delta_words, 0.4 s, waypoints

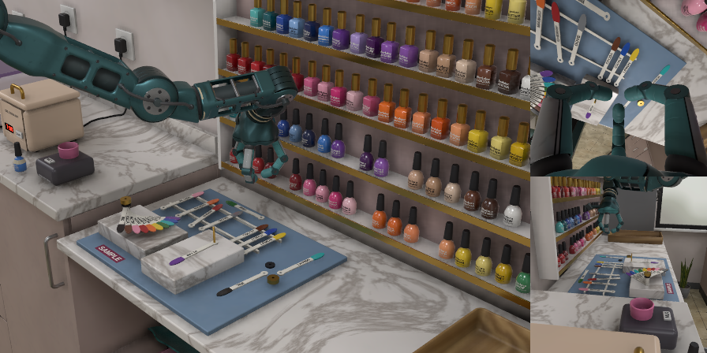R -23 734 1550, 0 100 0, 67 0 -74, 21, tips 0 -19 136, 16 9 136, -16 9 136. Base. Camera 1709, 0 43 91, 100 1 0

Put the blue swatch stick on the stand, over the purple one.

R down 103 tipaway 0 open 1t500500500i500500500m500500500 B500500500
